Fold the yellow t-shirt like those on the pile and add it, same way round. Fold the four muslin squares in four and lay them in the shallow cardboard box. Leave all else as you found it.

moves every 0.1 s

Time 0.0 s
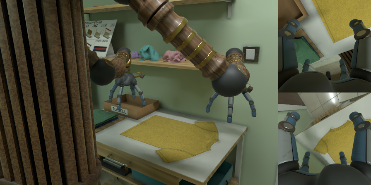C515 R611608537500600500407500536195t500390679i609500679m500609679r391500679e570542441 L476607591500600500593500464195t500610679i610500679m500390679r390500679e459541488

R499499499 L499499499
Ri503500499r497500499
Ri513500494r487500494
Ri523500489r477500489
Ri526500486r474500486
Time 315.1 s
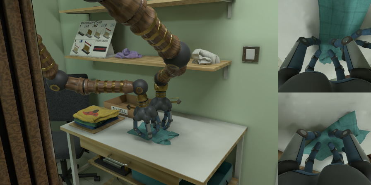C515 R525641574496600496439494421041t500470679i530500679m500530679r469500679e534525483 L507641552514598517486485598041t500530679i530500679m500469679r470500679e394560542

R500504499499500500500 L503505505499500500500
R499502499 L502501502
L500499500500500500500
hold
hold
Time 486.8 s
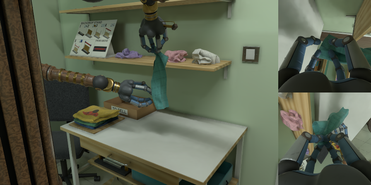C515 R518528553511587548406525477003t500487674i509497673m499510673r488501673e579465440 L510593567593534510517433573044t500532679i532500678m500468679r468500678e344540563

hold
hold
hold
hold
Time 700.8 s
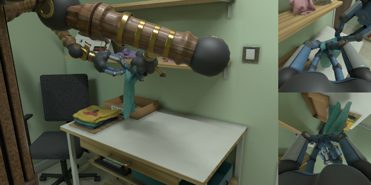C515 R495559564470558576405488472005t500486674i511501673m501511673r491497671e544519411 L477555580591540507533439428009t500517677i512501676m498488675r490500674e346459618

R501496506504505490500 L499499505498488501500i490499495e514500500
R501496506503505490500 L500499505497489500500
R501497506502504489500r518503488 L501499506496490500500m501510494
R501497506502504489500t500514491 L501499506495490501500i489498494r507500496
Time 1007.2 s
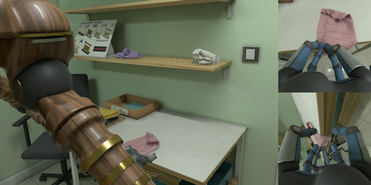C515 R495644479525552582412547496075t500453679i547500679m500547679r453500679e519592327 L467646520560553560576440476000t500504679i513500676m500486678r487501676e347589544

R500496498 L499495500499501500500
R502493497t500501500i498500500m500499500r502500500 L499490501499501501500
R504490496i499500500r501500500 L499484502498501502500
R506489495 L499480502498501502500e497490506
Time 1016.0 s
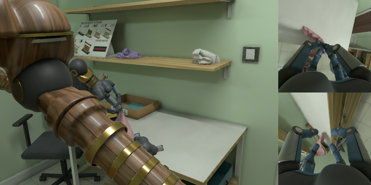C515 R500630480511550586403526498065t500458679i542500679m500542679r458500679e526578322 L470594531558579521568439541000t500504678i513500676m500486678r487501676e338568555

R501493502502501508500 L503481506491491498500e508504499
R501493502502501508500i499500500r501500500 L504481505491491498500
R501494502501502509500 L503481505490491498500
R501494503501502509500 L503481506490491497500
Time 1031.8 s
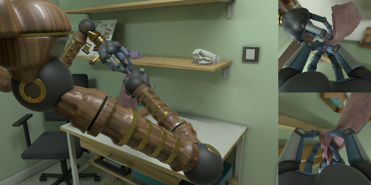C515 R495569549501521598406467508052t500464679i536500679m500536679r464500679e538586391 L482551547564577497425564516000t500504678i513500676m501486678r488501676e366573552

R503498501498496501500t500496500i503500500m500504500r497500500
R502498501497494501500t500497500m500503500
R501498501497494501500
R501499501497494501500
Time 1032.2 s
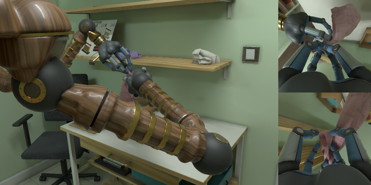C515 R496569549494525597406466503058t500461679i539500679m500539679r461500679e543578390 L482551547564577497425564516000t500504678i513500676m501486678r488501676e366573552

R500499502497493502500
R500499502497493502500
R500499502497493501500
R499499501497493501500
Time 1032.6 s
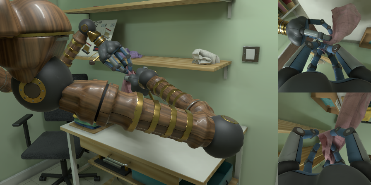C515 R497569551484529594407464495059t500461679i539500679m500539679r461500679e549565390 L482551547564577497425564516000t500504678i513500676m501486678r488501676e366573552

R499499502496493501500
R499500502496493502500t500501500m500499500r501500500
R499500502497493502500
R499500501497493501500
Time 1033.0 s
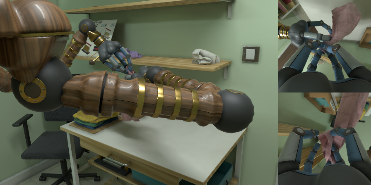C515 R496570552473533591409461487057t500461679i539500679m500539679r461500679e554547391 L482551547564577497425564516000t500504678i513500676m501486678r488501676e366573552

R498500501496492501500
R498500502496493502500t500501500i499500500
R497500502497494501500e497424521
R498500501498495501500
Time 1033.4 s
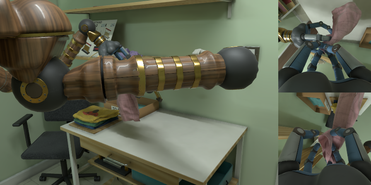C515 R495570552463536585411458480056t500462679i539500679m500538679r462500679e555519397 L482551547564577497425564516000t500504678i513500676m501486678r488501676e366573552

R500498501498497500500
R500498500498498500500e485445523
Rm500499500e488465518
R498500499499499500500e493482512
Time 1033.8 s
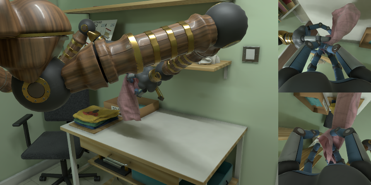C515 R496570553460538583413457477056t500462679i538500679m500538679r462500679e551497404 L482551547564577497425564516000t500504678i513500676m501486678r488501676e366573552

Re497494507
hold
hold
hold
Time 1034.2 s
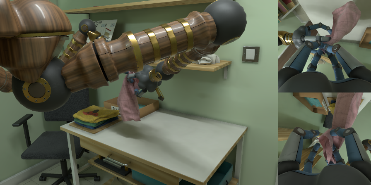C515 R496570553459538583413457477055t500462679i538500679m500537679r462500679e550496404 L482551547564577497425564516000t500504678i513500676m501486678r488501676e366573552

Rm499500500
hold
hold
hold
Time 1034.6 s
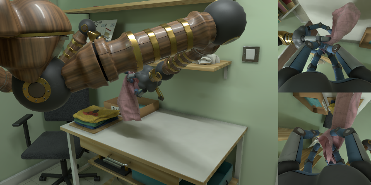C515 R496570553459538583413457477055t500462679i538500679m500537679r462500679e550496404 L482551547564577497425564516000t500504678i513500676m501486678r488501676e366573552

Rm500501500
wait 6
Rt500501500i499500500m500499500r501500500
R499499498t500502499i497500499m500498499r503500499
R500500497t500506498i491500497m500491497r509500497
R501501496t500504500i495500500m500495500r505500500
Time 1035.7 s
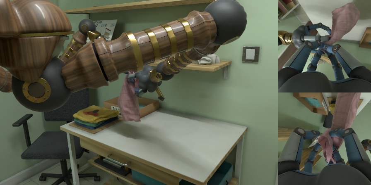C515 R496570552459538583413457477047t500466678i533500677m500533677r467500678e550496404 L482551547564577497425564516000t500504678i513500676m501486678r488501676e366573552

R501501496t500503501i497500501r503500501
R500501496t500503501i498500501m500498501r502500501e498496504
R500501496t500504500i496500500m500496500r504500500e498496504
R500501497t500505500i495500500m500496500r505500500e498496504
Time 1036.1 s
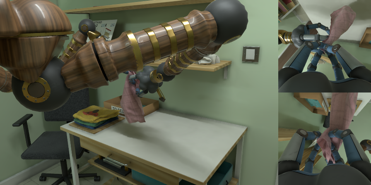C515 R497571551460538583413457477040t500471679i530500679m500530678r470500679e550496403 L482551547564577497425564516000t500504678i513500676m501486678r488501676e366573552

R500501497t500505500i495500500m500496500r505500500e498497504
Rt500504500i495500500m500496500r505500500e498497505
R500501498t500505500i495500500m500496500r505500500
Rt500504500i495500500m500496500r505500500
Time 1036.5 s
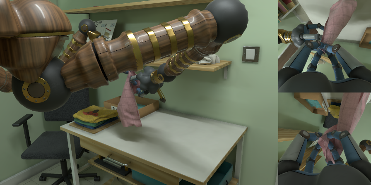C515 R498572550459538583413457477029t500477679i524500679m500526679r476500679e550495402 L482551547564577497425564516000t500504678i513500676m501486678r488501676e366573552

R499501499t500505500i495500500m500496500r505500500
R499502499t500504500i495500500m500495500r505500500
R500502499t500505500i495500500m500495500r506500500
R500501499i496500500m500495500
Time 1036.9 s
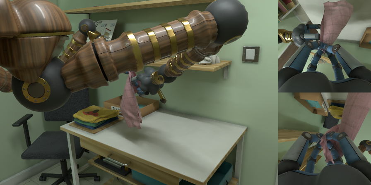C515 R498572550459538583413457477018t500482679i518500679m500521679r482500679e551496402 L482551547564577497425564516000t500504678i513500676m501486678r488501676e366573552

R499501498t500505500i494500500m500495500r506500500
R499502498t500505500i494500500m500495500
Rm500495500
R500501499t500504498i494500497m500494498r507500497
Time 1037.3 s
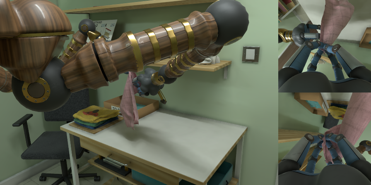C515 R498573550459538583413457477009t500487679i514501680m500515679r487500679e551496402 L482551547564577497425564516000t500504678i513500676m501486678r488501676e366573552

R499500499t500512493i481500489m500483490r518500489
Rt500520487i470499479m500473481r529500480
Rt500524484i465498474m499468476r534501475
Rm498470478
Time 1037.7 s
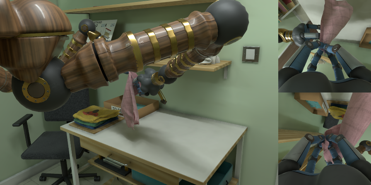C515 R498573550459538583413457477004t500489678i512503679m503512677r490498677e551496402 L482551547564577497425564516000t500504678i513500676m501486678r488501676e366573552

hold
hold
hold
hold
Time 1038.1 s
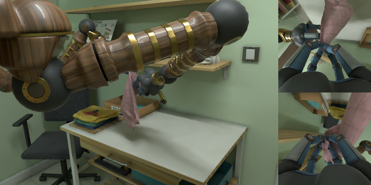C515 R498573550459538583413457477004t500489678i512502679m502512677r490498677e551496402 L482551547564577497425564516000t500504678i513500676m501486678r488501676e366573552

hold
hold
hold
hold
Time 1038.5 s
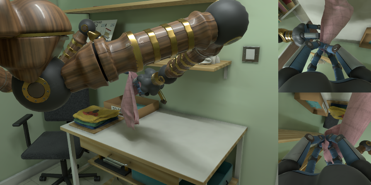C515 R499573550459538583413457477004t500489678i512502679m502512677r490498677e551496402 L482551547564577497425564516000t500504678i513500676m501486678r488501676e366573552

hold
hold
hold
hold
R499496499e499495505 L499496499e499496501
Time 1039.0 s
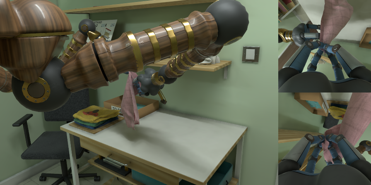C515 R499573550459538583413457477004t500489678i512502679m503512677r490498677e551496402 L482551547564577497425564516000t500504678i513500676m501486678r488501676e366573552

R499491499e499490505 L499490499e499490501
R498485499e498484506 L498484499e500485500
R498480499e498478506 L498479499e501482500
R498475499e497473506 L499475500e502478501
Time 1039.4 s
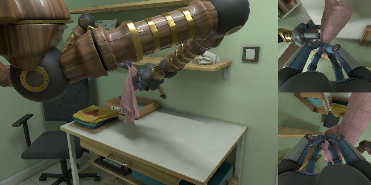C515 R499566550459538583413457477004t500489678i512502679m502512677r490498677e551490402 L482543547564577497425564516000t500504678i513500676m501486678r488501676e366567552

R499474499e497472506 L499474499e502477501
R499478500e498476506 L499477499e501479500
R499479500e498477506 L499478499e501480500
R498480499e498479505 L499480500e501481500
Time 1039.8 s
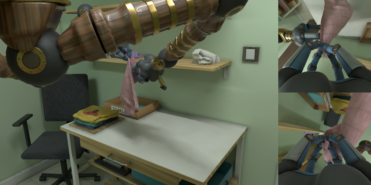C515 R499555550459538583413457477004t500489678i512502679m502512677r490498677e550479402 L482533547564577497425564516000t500504678i513500676m501486678r488501676e366557552

R498482499e499480505 L499482499e500483499
R499481499e499480506 L499481499e500482499
R499479499e499478505 L499479499e500480499
R498478499e498477506 L498477499e501479500
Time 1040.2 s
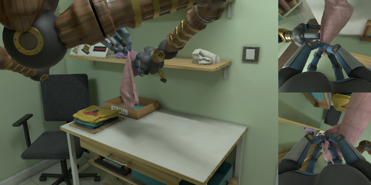C515 R499547550459538583413457477004t500489678i512502679m503512677r490498677e550471402 L482525547564577497425564516000t500504678i513500676m501486678r488501676e366548552

R498479499e498477506 L498478499e501480500
R498479499e498477506 L499479499e501480500
R499480499e498478506 L499480499e501481499
R499480499e499479506 L499480499e501481499
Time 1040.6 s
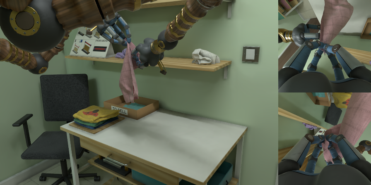C515 R499538550459538583413457477004t500489678i512502679m503512677r490498677e550461402 L482516547564577497425564516000t500504678i513500676m501486678r488501676e366539552

R498480499e499479506 L499479499e500480499
R498482499e500481506 L499481499e499482499
R498487499e500486506 L498487499e499487498
R499494499e499492506 L498493500
